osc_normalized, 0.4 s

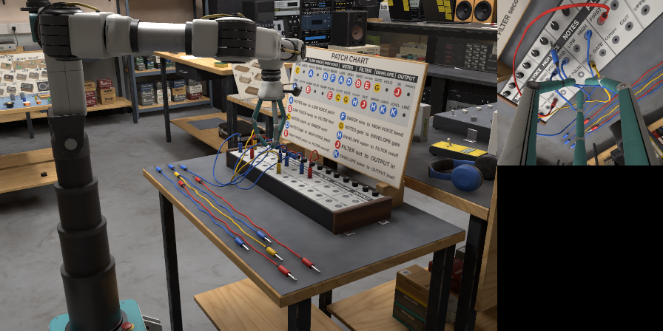R 599 -77 145, 0 0 -100, -93 -36 0, 23, tips 0 -18 199, 15 9 200, -15 9 199. Base. Camera -19 -1448 607, 34 88 -34, 93 -37 -2

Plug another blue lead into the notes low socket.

[0.000, 0.000, -0.004, 0.000, 0.000, 0.000, 0.80, 0.000, 0.014, -0.001, -0.026, -0.016, 0.000, 0.019, -0.010, 0.000, 0.000, 0.000, 0.000]
